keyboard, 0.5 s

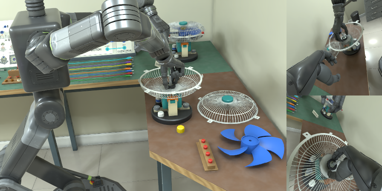R 71 541 1108, 0 100 0, 56 0 83, 45, tips 15 16 124, 24 77 125, 6 77 126, -10 40 66, -21 40 59. L 36 460 1342, 0 100 0, -60 0 80, 37, tips 15 -21 124, 24 -72 125, 6 -73 125, -10 -40 66, -21 -39 60. Camera 688, -3 47 88, 100 7 0

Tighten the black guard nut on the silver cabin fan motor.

R> x10 thumb 0 5 0 index 0 -5 0 middle 0 -6 -1
